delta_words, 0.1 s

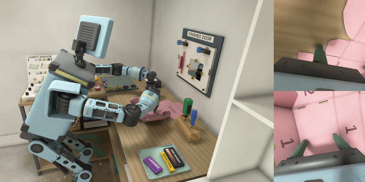R 114 711 1147, -11 93 34, 95 0 30, 89. L 142 715 1372, 0 100 -1, 30 -1 -95, 0. Base. Camera 1549, 2 43 90, 100 -4 0

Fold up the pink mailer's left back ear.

R left 2 down 12 away 2 tipaway 0 open 1 L right 1 down 7 tipaway 0 B500500500
